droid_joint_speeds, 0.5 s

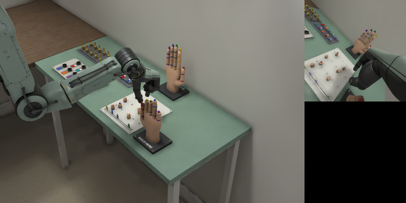R joints -4 2 103 17 -72 -28, 566 112 126, 0 0 -100, 85 53 0, 14, tips 20 33 148, 21 79 150, 8 52 89, -13 49 80. Torso joints 760. Base. Camera 74 -1067 1066, 32 73 -60, 91 -41 0

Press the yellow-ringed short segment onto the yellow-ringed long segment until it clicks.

[-0.20, 0.05, -0.43, -0.01, 0.38, -0.04, 0.88, 0.000, 0.000, 0.000, 0.000, 0.000, 0.000, 0.000, 0.000, 0.000, 0.000, 0.000, 0.000, 0.000, 0.000, 0.000, 0.000]
